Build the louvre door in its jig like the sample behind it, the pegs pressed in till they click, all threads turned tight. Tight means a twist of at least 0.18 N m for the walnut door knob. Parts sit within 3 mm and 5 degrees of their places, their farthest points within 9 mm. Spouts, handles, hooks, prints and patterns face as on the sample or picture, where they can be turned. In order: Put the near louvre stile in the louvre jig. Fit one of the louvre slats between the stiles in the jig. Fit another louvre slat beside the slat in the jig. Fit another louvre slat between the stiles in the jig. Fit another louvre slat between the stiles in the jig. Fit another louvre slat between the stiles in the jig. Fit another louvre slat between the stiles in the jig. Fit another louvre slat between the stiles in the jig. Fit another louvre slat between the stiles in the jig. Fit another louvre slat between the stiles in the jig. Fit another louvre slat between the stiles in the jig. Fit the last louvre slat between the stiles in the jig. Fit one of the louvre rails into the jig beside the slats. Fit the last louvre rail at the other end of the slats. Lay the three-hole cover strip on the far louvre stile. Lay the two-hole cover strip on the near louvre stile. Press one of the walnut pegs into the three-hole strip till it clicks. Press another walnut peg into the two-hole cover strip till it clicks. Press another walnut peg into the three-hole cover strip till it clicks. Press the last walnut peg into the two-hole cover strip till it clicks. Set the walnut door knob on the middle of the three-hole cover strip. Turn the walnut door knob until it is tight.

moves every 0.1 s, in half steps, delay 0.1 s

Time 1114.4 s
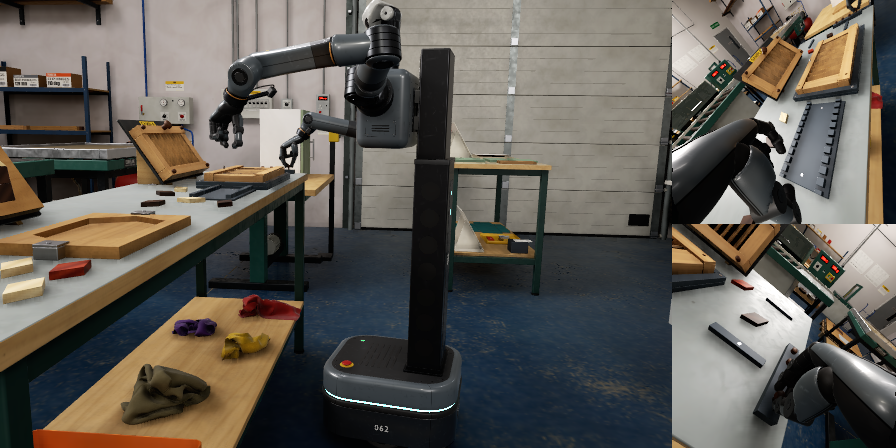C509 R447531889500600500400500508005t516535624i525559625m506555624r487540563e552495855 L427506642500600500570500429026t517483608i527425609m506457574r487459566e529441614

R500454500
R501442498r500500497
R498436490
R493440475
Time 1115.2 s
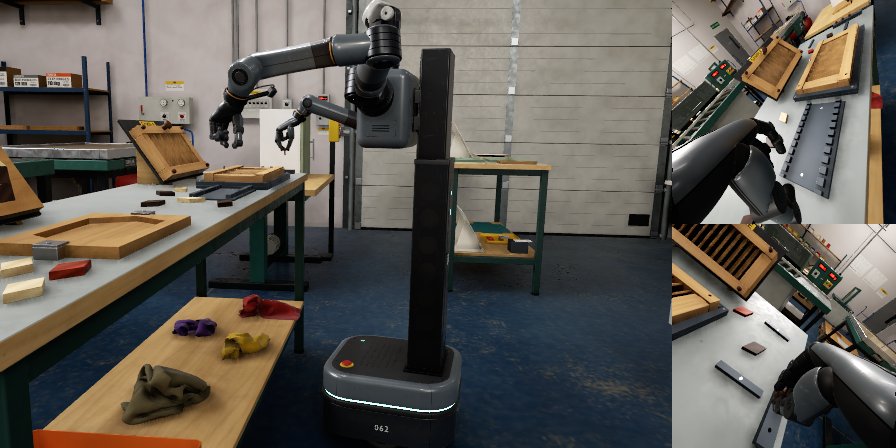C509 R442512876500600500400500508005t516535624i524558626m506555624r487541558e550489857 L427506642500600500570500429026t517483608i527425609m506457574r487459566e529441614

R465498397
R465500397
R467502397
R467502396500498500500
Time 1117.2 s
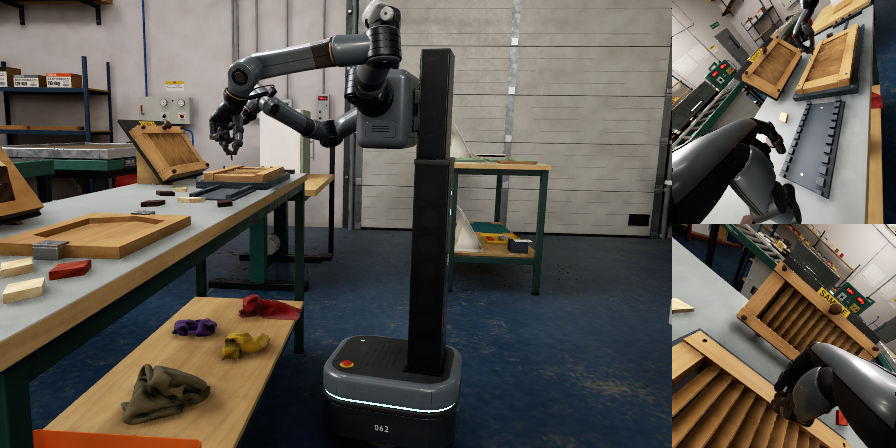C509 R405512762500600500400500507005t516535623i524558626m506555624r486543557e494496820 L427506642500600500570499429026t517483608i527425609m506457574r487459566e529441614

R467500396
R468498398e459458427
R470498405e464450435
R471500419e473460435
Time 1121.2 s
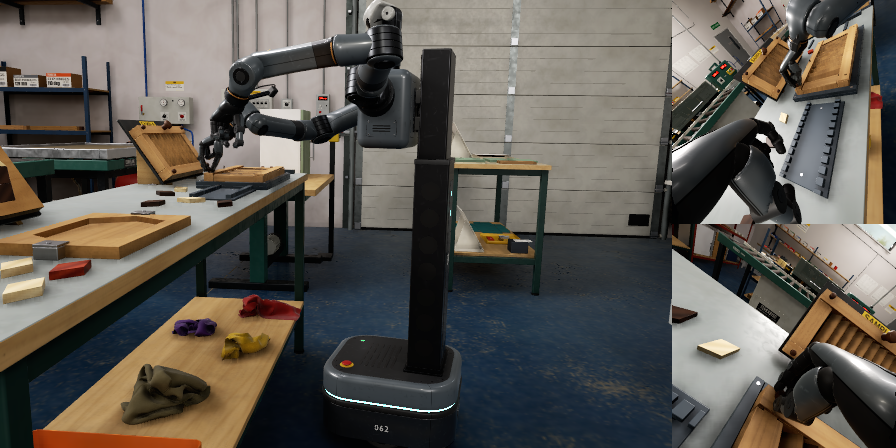C509 R395525727491599494401492508003t516536624i524558625m506554624r486543556e484492794 L428506642500600500570500429026t517483608i527425609m506457574r487459566e529441614

hold
hold
R497512503t502516494i499490496m500494497
R497502503t500500501i500499500m500500501
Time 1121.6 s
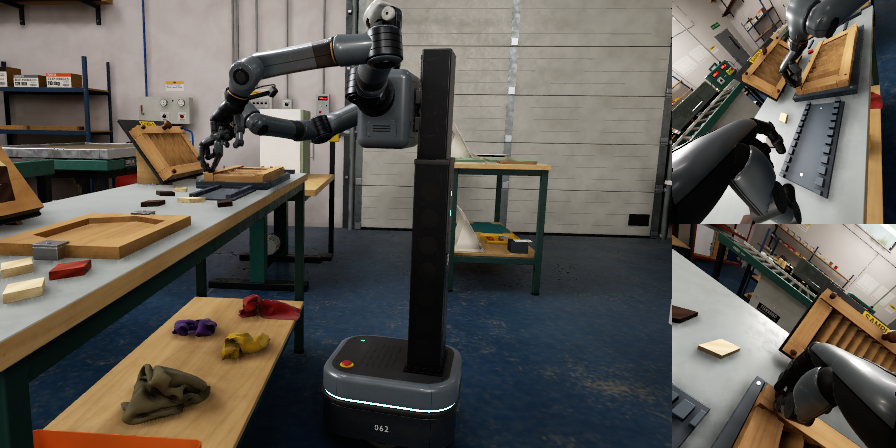C509 R395525727492599494401492508002t516537623i525559626m506553623r486543556e484492794 L428506642500600500570500429026t517483608i527425609m506457574r487459566e529441614

R497498503t500498501i500500499m500502501
R497496501t500499500i500501500m500502500
R497486497506502492500t500499499i500502500m500503500
R496474494511502485500t500499499i500502500m500503500
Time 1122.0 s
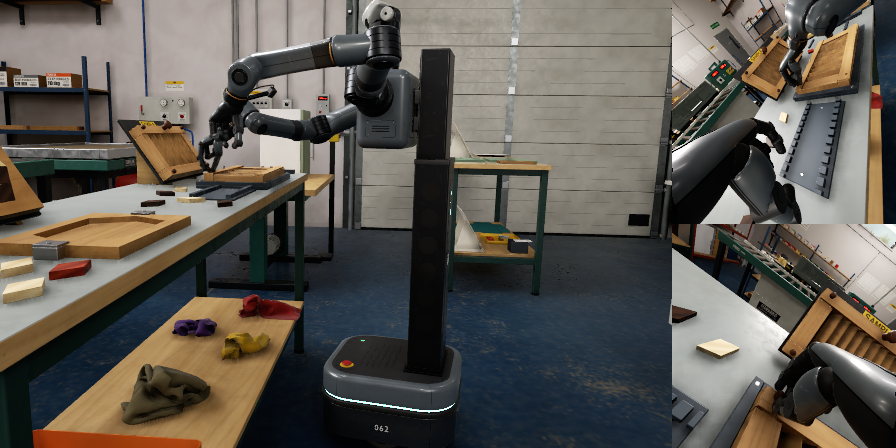C509 R394525727493600495401494508008t515533624i525560625m506555624r486543556e484492794 L427506642500600500570500429026t517483608i527425609m506457574r487459566e529441614

R498478495509500489500t501496499i500504499m500506500r500499504
Rt501497500i500502499r500498506
Rm500504500r500497507
R499500502m500502501r500499505
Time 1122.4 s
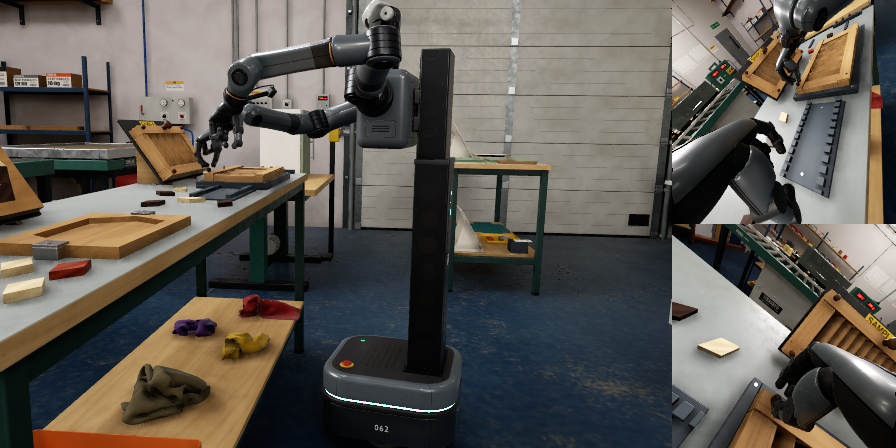C509 R394521726500600500400500508015t516531623i525563625m506561624r487541561e481487790 L427506642500600500570500429026t517483608i527425609m506457574r487459566e529441614

Rr500500504
Rt500503500i500497500m500498500r500500503
R501498498t500505500i500495500m500495500
Rm500495500
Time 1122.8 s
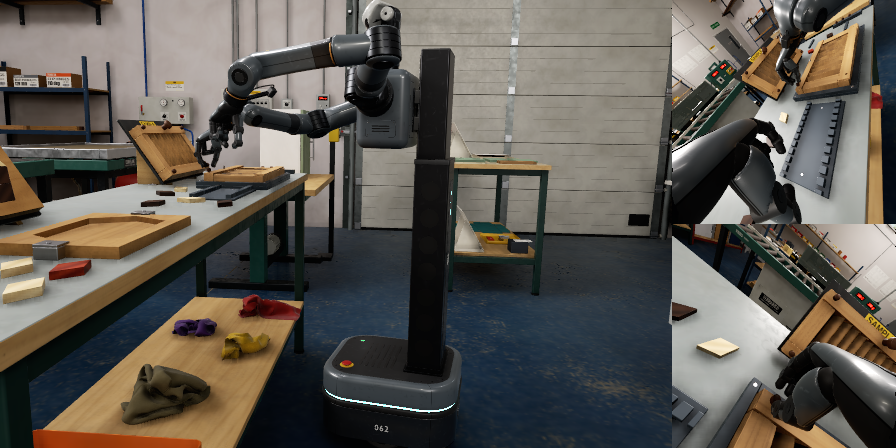C509 R394521726500600500400500508014t516532623i525562625m506561624r487540566e481487790 L427506642500600500570500429026t517483608i527425609m506457574r487459566e529441614

Rt500504500i499495500m500495500
R499502502t500504500i499495500m500495500
R500504500t500504500i499495500m500495500
R500506500t500504500i499494500m500495500
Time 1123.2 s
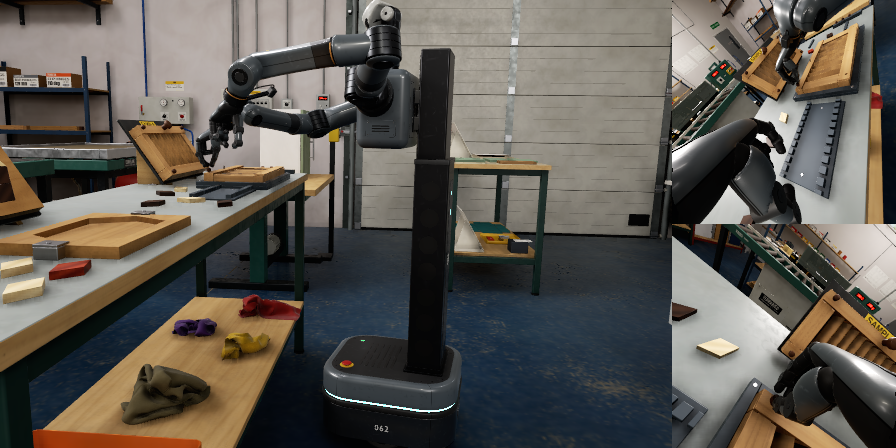C509 R394521726500600500400500508002t516537623i524556625m506555625r487540566e481487789 L427506642500600500570500429026t517483608i527425609m506457574r487459566e529441614

R502510501t500504500m500497500
R502516501t500501500i500498500m500499500
R503522499t501505498i500496498m500497499r500500499
R501528498t501511496i499493497m500495498r500500497
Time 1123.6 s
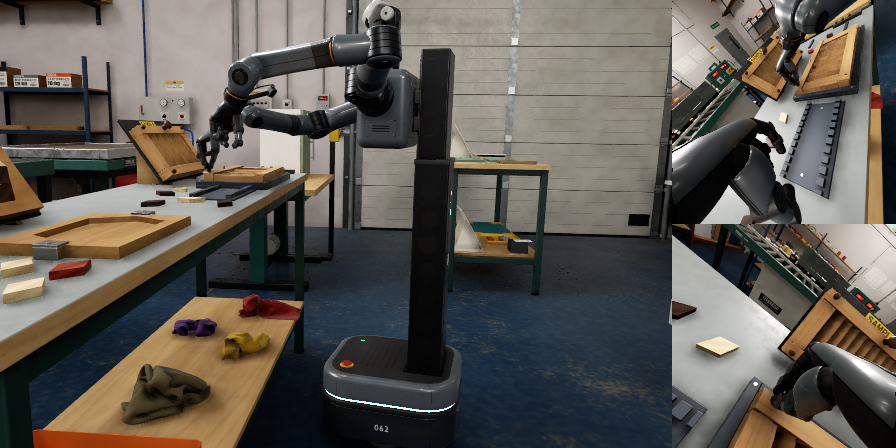C509 R394522727499600500400499508000t517539624i524552625m506550624r487540566e482488790 L428506642500600500570500429026t517483608i527425609m506457574r487459566e529441614

R501530498t502516494i499491496m500494497
R501530498r500500497
R501530498r500500497
Rr500500497
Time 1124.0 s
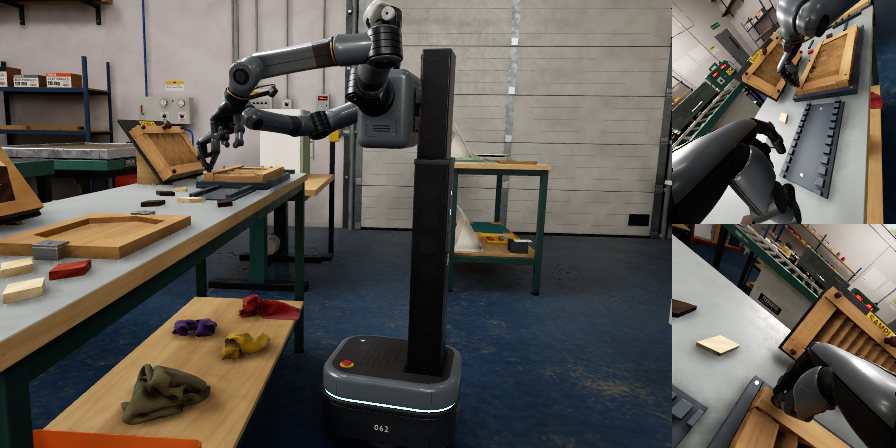C509 R394524727499600500400499508000t517541623i524552625m506549623r487540563e482488789 L428506642500600500570500429026t517483608i527425609m506457574r487459566e529441614

hold
Rm500495498r500500497
Rt502514495
R499522497t501507497i500497498m500501500r500501500
R499512497t500495500i501507500m500510501r500500505
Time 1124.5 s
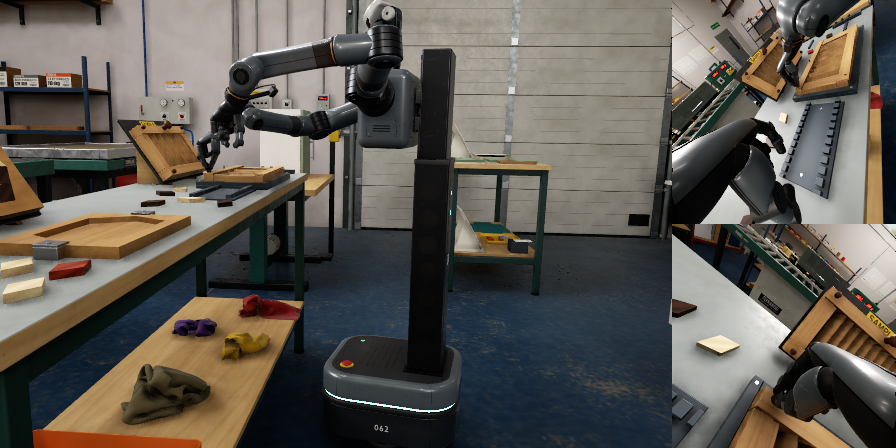C509 R394524727499600500400499508000t517542623i524552625m506549623r487540559e482489789 L428506642500600500570500429026t517483608i527425609m506457574r487459566e529441614

R501492498t500487501i501512500m500517502r500500507e496490505
R501472503t500485501i501514500m500518502
R505466524t500487501i501510500r500500504
R513474547t500495500i500504500m500504500
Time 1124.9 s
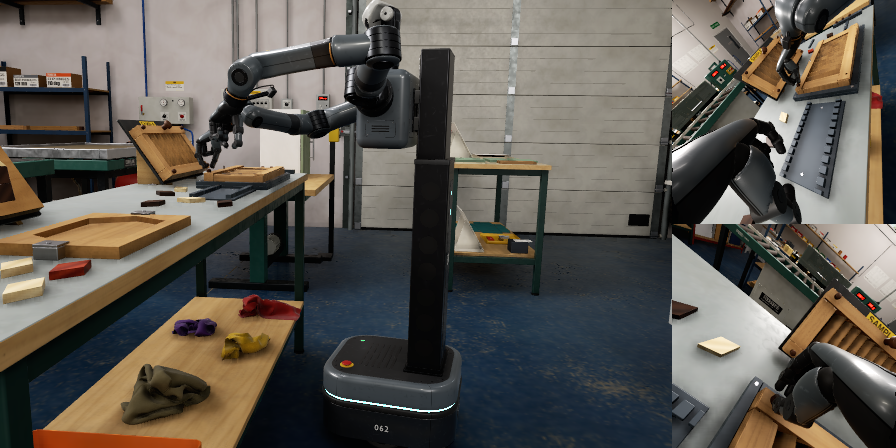C509 R394521726500600500400500508014t517532623i525562625m506563624r487540565e481487790 L427506642500600500570499429026t517483608i527425609m506457574r487459566e529441614

R521488574r500500501
R523496596m500499500 L498500504
R525502608e530522590
R527502607e535516588
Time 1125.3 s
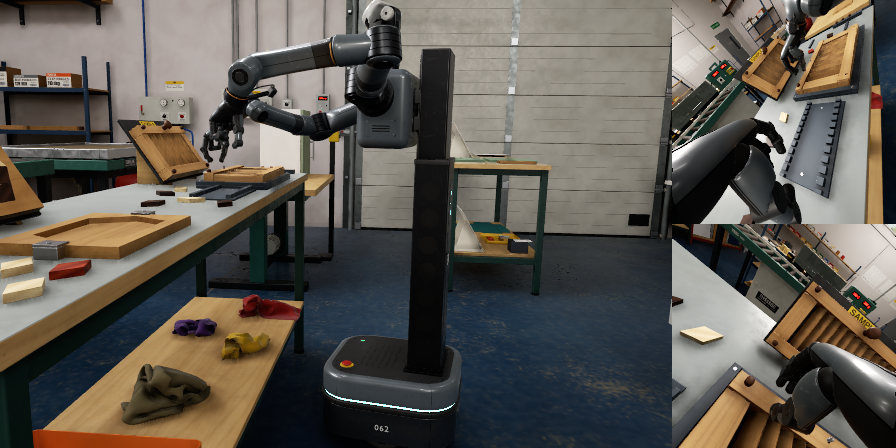C509 R398518741500600500400500508023t517527623i525566625m506567624r487540567e484490804 L427506642500600500570500429026t517483608i527425609m506457574r487459566e529441614

R529500603 L503498499
R527500602
R526500604
R527500607
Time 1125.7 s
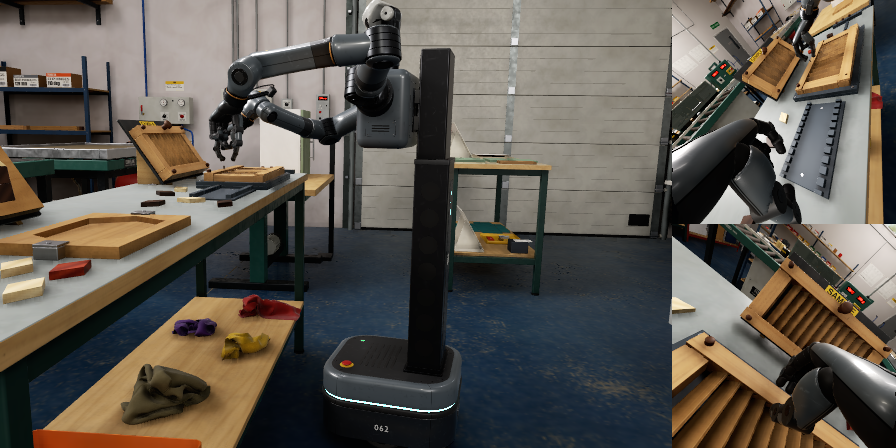C509 R404518764499600500400499508023t517527623i525566625m506566624r487540567e493494822 L427506642500600500570500429026t517483608i527425609m506457574r487459566e529441614

R528502605
R526502604e556496564
R526500604
R527500602
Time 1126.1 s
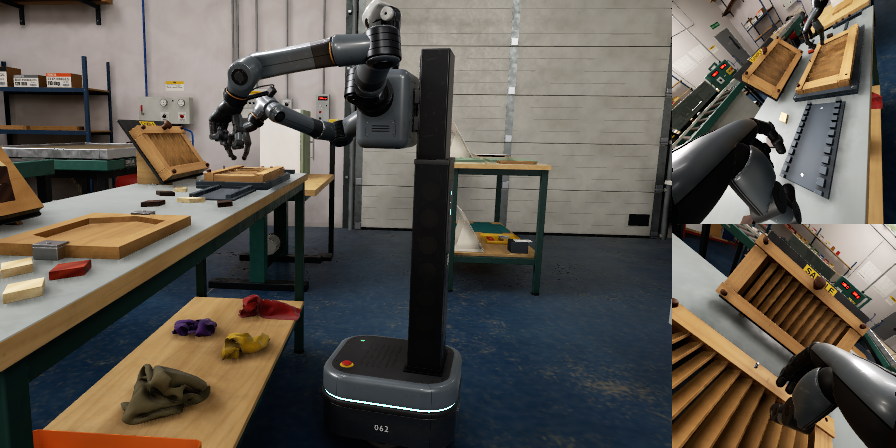C509 R410518787500600500400500508023t517527623i525566625m506566624r487540567e506495836 L427506642500600500570500429026t517483608i527425609m506457574r487459566e529441614

R528500605
R528500605
R526500604
R528500605
